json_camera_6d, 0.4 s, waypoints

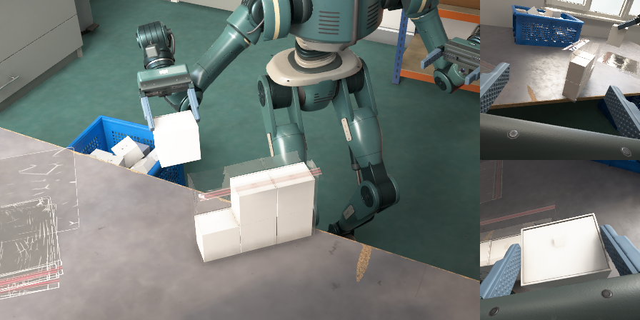R -143 -86 1376, 26 93 -27, -95 20 -22, 89. L 497 -214 1521, -72 49 -48, -68 -40 61, 110. Camera 1104, -3 -79 -62
{"right": {"position": [-0.143, -0.086, 1.376], "rotation": [0.151, -0.313, -0.938, -0.954, 0.202, -0.221], "gripper": 0.089}, "left": {"position": [0.497, -0.214, 1.521], "rotation": [-0.110, -0.772, -0.627, -0.682, -0.400, 0.612], "gripper": 0.110}}

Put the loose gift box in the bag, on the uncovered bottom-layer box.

{"right": {"position": [-0.026, -0.047, 1.328], "rotation": [0.369, -0.168, -0.914, -0.923, 0.052, -0.382], "gripper": 0.088}, "left": {"position": [0.497, -0.214, 1.521], "rotation": [-0.109, -0.772, -0.627, -0.682, -0.400, 0.612], "gripper": 0.110}}
